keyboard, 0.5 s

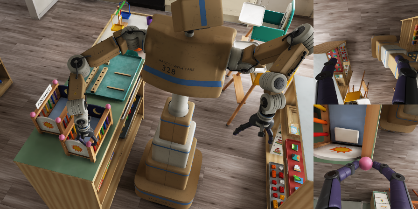R -323 1250 784, 0 100 0, 99 0 -17, 25, tips 0 -21 146, 0 21 146. L 449 957 649, 0 100 0, -96 0 28, 126, tips 0 75 146, 0 -74 147. Base. Camera 1439, 3 76 65, 100 -4 0

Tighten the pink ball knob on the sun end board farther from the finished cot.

R> e64 x15 thumb 0 -2 0 index 0 3 1
